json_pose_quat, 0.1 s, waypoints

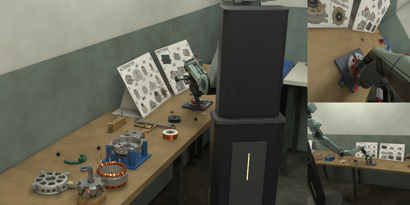R 770 25 39, -11 -23 -97, 98 -20 -7, 12, tips 20 35 149, 21 78 150, 8 53 89, -13 48 79. Base. Camera -1744 479 884, 95 -8 -32, -8 -100 0
{"arm": {"position": [0.770, 0.025, 0.039], "rotation": [0.054, 0.764, 0.632, -0.118], "gripper": 0.012, "thumb": [0.020, 0.035, 0.149], "index": [0.021, 0.078, 0.150], "middle": [0.008, 0.053, 0.089], "ring": [-0.013, 0.048, 0.079]}, "base": [0.000, 0.000, 0.000]}

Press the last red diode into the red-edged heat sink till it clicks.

{"arm": {"position": [0.769, 0.026, 0.050], "rotation": [0.082, 0.765, 0.632, -0.095], "gripper": 0.004, "thumb": [0.020, 0.040, 0.149], "index": [0.021, 0.073, 0.150], "middle": [0.008, 0.053, 0.090]}, "base": [0.000, 0.000, 0.001]}
